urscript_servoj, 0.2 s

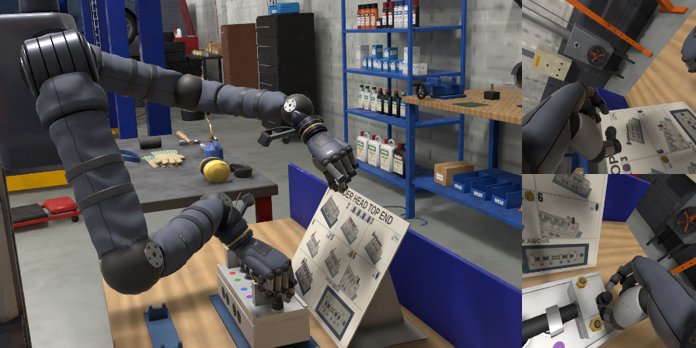R joints 10 26 -51 106 -14 -89 102, 439 -154 908, 13 13 -98, 69 -72 0, 16, tips 15 25 124, 15 70 125, 7 44 65, -10 42 58, -22 41 52. L joints 70 11 -83 66 97 -39 -61, 611 -114 1093, 33 -21 -92, 12 98 -18, 11, tips 17 -28 106, 17 -66 108, 6 -43 74, -9 -40 65, -21 -39 60. Torso joints 901. Base. Camera 53 -1274 1452, 30 92 -23, 95 -32 -5
servoj([0.1797, 0.4516, -0.8911, 1.8572, -0.2388, -1.5543, 1.7832]) # right
rq_move(211) # right
set_thumb([0.015, 0.025, 0.124]) # right
set_index([0.015, 0.070, 0.125]) # right
set_middle([0.007, 0.044, 0.065]) # right
set_ring([-0.010, 0.042, 0.058]) # right
set_little([-0.022, 0.041, 0.052]) # right
servoj([1.2271, 0.1921, -1.4499, 1.1543, 1.6995, -0.6772, -1.0660]) # left
rq_move(225) # left
set_thumb([0.017, -0.028, 0.106]) # left
set_index([0.017, -0.066, 0.108]) # left
set_middle([0.006, -0.043, 0.074]) # left
set_ring([-0.009, -0.040, 0.065]) # left
set_little([-0.021, -0.039, 0.060]) # left
set_torso([0.901])
set_base([0.000, 0.000, 0.0000])

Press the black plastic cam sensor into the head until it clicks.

rq_move(200) # right
set_thumb([0.015, 0.022, 0.124]) # right
set_index([0.015, 0.072, 0.125]) # right
set_middle([0.007, 0.044, 0.071]) # right
set_ring([-0.010, 0.041, 0.063]) # right
set_little([-0.021, 0.040, 0.057]) # right
rq_move(223) # left
set_thumb([0.018, -0.028, 0.106]) # left
set_middle([0.006, -0.043, 0.075]) # left
set_ring([-0.010, -0.041, 0.065]) # left
set_base([0.000, 0.000, -0.0001])
